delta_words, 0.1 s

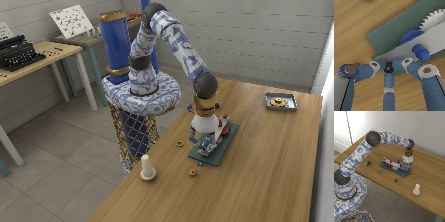R 87 596 625, 0 100 0, 100 0 -2, 14, tips 0 -15 146, 12 7 146, -13 7 146. Base. Camera 1504, -5 57 82, 100 8 0

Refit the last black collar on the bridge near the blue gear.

R down 7 tipaway 0 close 2i500499500m500500500 B500500500
